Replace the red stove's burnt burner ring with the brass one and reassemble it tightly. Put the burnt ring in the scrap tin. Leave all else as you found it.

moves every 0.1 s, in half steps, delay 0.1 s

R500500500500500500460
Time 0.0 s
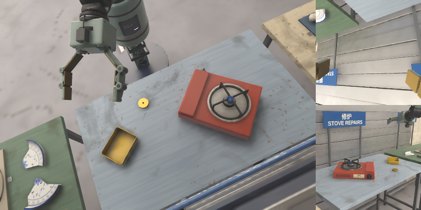C566 R428633312491537407598485485176e425495439

R515506504508506493460
R537514511516514482460
R558518519524520473460
R565524520530524465460
R568524520533524454460
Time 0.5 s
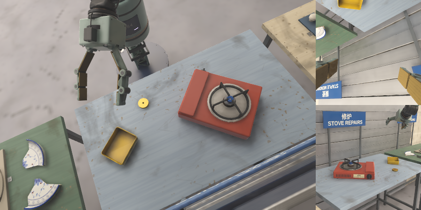C566 R438637315487552416590471468133e431493446

R570524521533524447460
R564524522533524444460
R565526520531522440460
R564524519527524442460
R563526520522526451460
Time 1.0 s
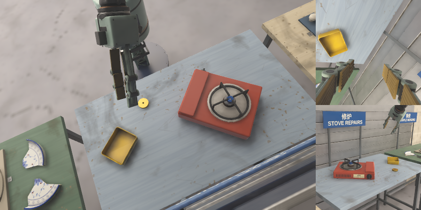C566 R456644321501576435556445438061e431491450

R567528521516528459467
R567530521514530465500
R561532522516520467500
R560532523516504467500
R556534523515498464500
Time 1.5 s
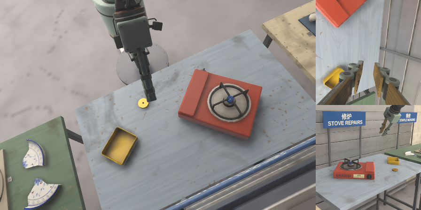C566 R474652326514582444522442421028e435493446

R559534525514498463500
R560536523514510465500
R562536525516522469500
R566536526516530472500
R566536526517534475500
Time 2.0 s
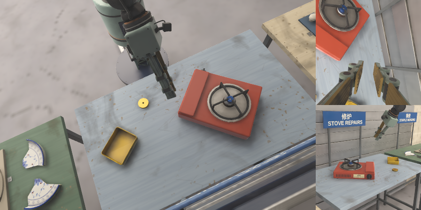C566 R491660332531581451493450413028e439497440

R565534527515534477500
R568534527515534477500
R568534527515534477500
R568536527517534478500
R568534527517534478500
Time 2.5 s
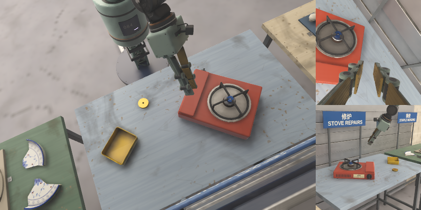C566 R509669339532582453456468416028e451501437

R568532527516534479500
R569534525515534481500
R571532526516536479500
R569534525511534479500
R566532526503532480500
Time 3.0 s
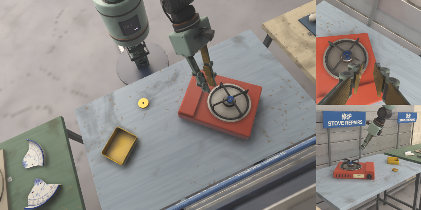C566 R528678345531583453426490433028e465507435

R562536528497532480500
R563540526496534482500
R556544523495532486500
R547548518495526491500
R530540513494518495500
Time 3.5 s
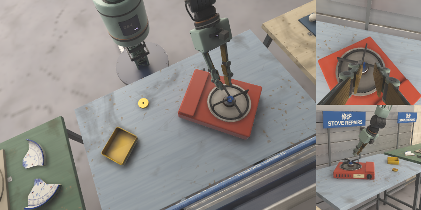C566 R543689352527577442409500458028e485517435

R515522507
hold
hold
hold
hold
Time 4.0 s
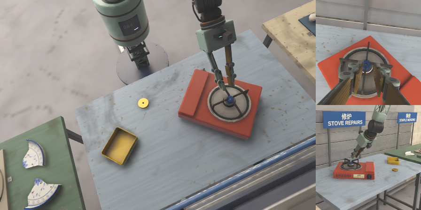C566 R545692353525576440408500461028e490519435

R510528490
R520554480
R516562482
R504544495
R500522500
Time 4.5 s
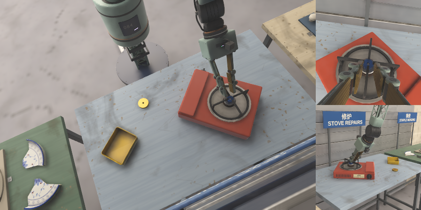C566 R548702350525576440408499461028e496528429

R502508501501500498500
hold
R500498500500500500472
hold
hold
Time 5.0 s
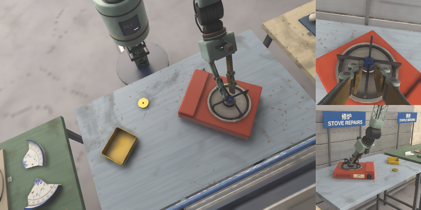C566 R548704350525576440408500461028e497529428

R500500500
hold
hold
hold
hold
R500488500
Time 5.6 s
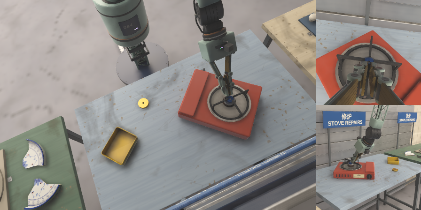C566 R548704350525576440408500461005e497529428

R500472500
R500448500
R496436495
R476446469
R453468439
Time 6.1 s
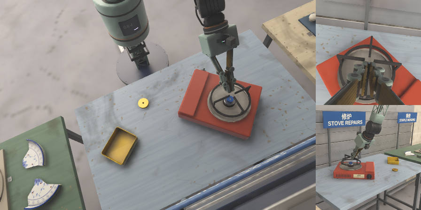C566 R546692348525576440408499461005e489520433

R440488421
R438496420497500498500
R438500420
R438504420
R438504420
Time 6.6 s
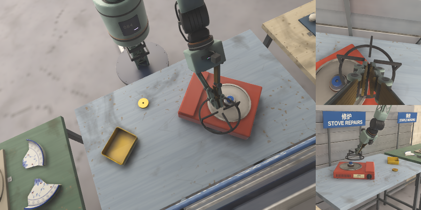C566 R530691326526576441408501460005e476521420

R440506421
R440510421496500499500
R440514421
R442526425
R445540430
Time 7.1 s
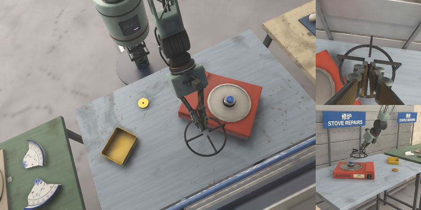C566 R513695305527576440408501460005e465527405

R455560440
R464576452
R476586469496500499500
R488586483496500499500
R495568494
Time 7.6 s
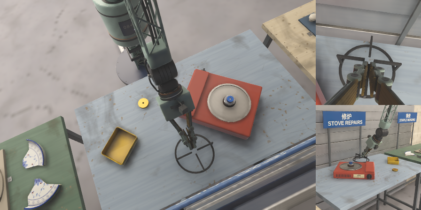C566 R505715293527575439409501460005e463544388

R498544499
R500518503
hold
R500502503
hold
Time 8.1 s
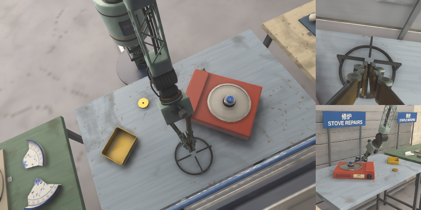C566 R505721293527574439408500460005e464549385

R500504500500500500516
hold
hold
hold
R500500500
hold
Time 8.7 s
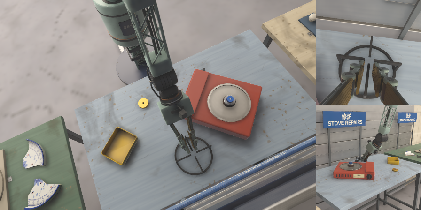C566 R505721293527574439408500460022e464549385

hold
hold
R503472502502500501500
R507446508506500502524
R518442519515498507500
R531462529523494510500
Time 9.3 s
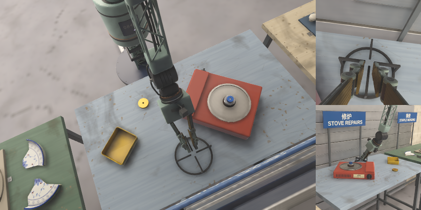C566 R505714294526576441408500460022e463541391

R540476536526492512500
R539478538527494514500
R539480538529494515500
R541484539529498512500
R542486540526518499500
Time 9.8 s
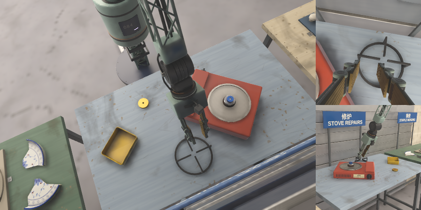C566 R515707303519591462411500455046e468536398

R538488536523544490500
R533488536521558486500
R535488537522562484500
R535490537521562486500
R536490535523564487500
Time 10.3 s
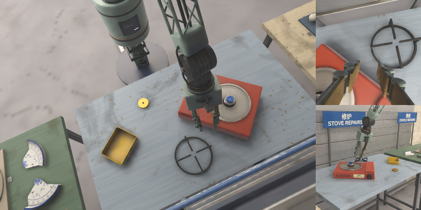C566 R525704314514596474401515500046e474534403

R536490538521566489500
R536490538520566490500
R536488538519566492500
R536490538519568495500
R536490538518568496500
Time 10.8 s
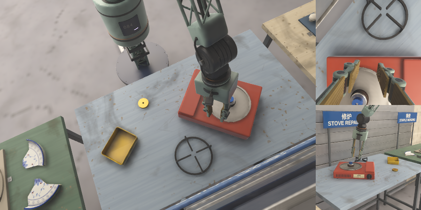C566 R535701324510598484422518561046e480534407

R538492539517568498500
R538492539517570498500
R538492542516572499500
R537492541514572501500
R537498541513566503500
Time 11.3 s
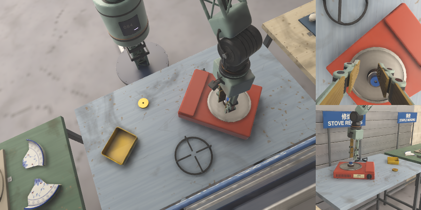C566 R545698335504600494478507597046e488536410

R535506537512554504500
R526510528508536503500
R513506513503516502500
hold
hold
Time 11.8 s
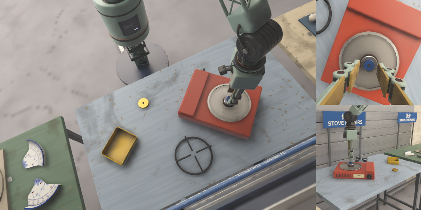C566 R551699342499600500513501599046e493539411

hold
R499516502
R500532503
R500534503
R500524500
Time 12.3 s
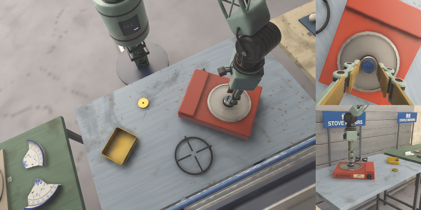C566 R551704342500600500513500599046e494542410

R500512500
R500506500
hold
R500498500501500498471
hold
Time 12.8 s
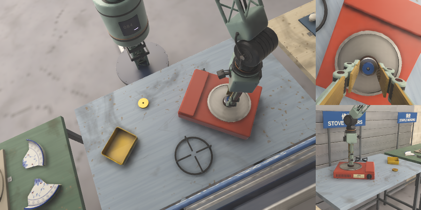C566 R551706342500600500513500599046e494543409

R500500500500500500500
R500500500
hold
hold
hold
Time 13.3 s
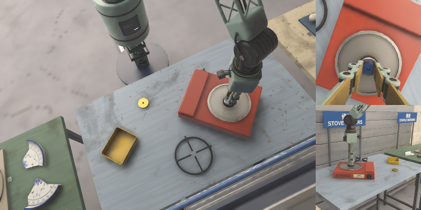C566 R551706342500600500513500599028e494543409

hold
R500500500500466500500
R500500500500432500500
R500500500500418500500
R500500500500420500500
R500500500500420500500
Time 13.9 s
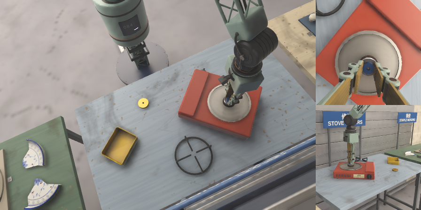C566 R551706342500600500465500594028e494543409

R500500500500418500500
R500500500500418500500
R500500500500420500500
R500500500500420500500
R500500500500418500500
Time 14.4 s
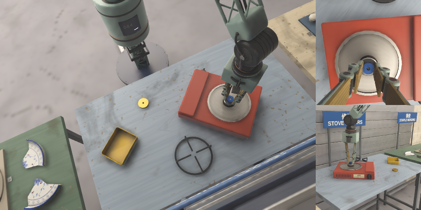C566 R551706342500600500410500544028e494543409

R500500500500418500500
R500500500500420500500
R500500500500420500500
R500500500500418500500
R500500500500418500500
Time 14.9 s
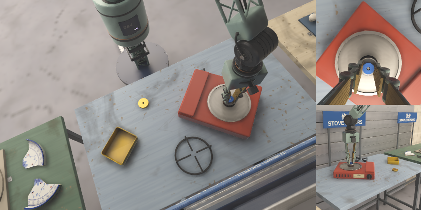C566 R551706342500600500405500469028e494543409

R499500502500420500500
R499500502500420500500
R500500500500418500500
R500500500500420500500
R500500500500420500500
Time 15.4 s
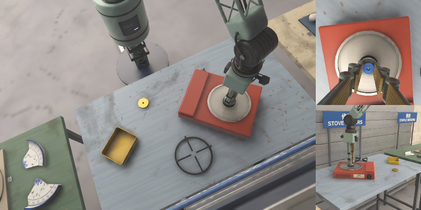C566 R551706342500600500454500411028e494542409

R500500500500420500500
R500500500500418500500
R500500500500418500500
R500500500500420500500
R500500500500420500500
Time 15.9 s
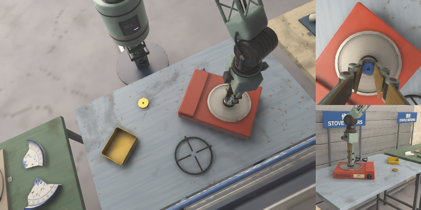C566 R551706342500600500528500404028e494542409

R500500500500418500500
R500500500500418500500
R500500500500420500500
R500500500500420500500
R500500500500418500500
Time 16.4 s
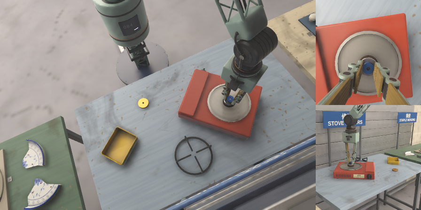C566 R551706342500600500587500450028e494542409

R500500500500420500500
R500500500500446500500
hold
hold
R500500500500500500500
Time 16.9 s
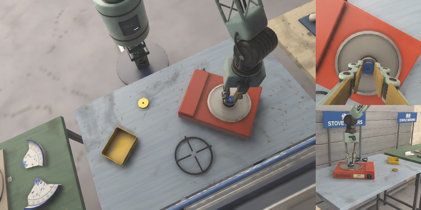C566 R551706342500600500600500495028e494542409

hold
R500500500500500500510
hold
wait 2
R500500500500502500500
R500500500500528500500
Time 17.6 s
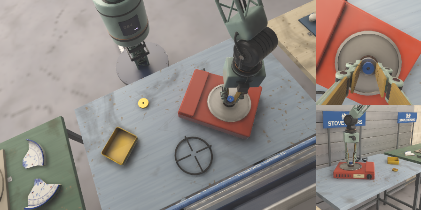C566 R551706342500600500600500495038e494542409

R500500500500560500500
R500500500500578500500
R500500500500582500500
R500500500500582500500
R500500500500580500500
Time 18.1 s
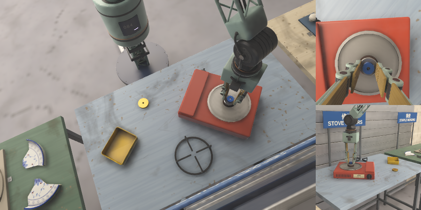C566 R551706342500600500574500433038e494542409

R500500500500580500500
R500500500500582500500
R500500500500582500500
R500500500500580500500
R500500500500580500500
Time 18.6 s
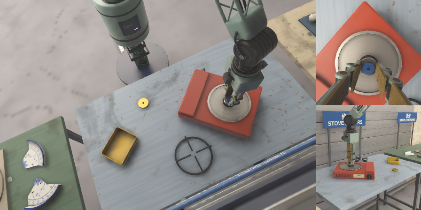C566 R551706342500600500507500400038e494542410

R500500500500580500500
R500500500500582500500
R500500500500582500500
R500500500501580498500
R500500500501580498500
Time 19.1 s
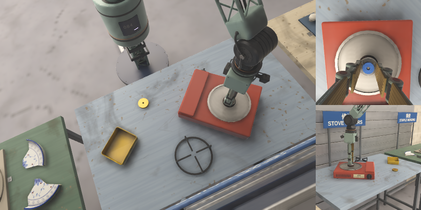C566 R551706342500600500436500423038e494542410

R500500500500582500500
R500500500502582501500
R500500500502580501500
R500500500500580500500
R502500501500580500500
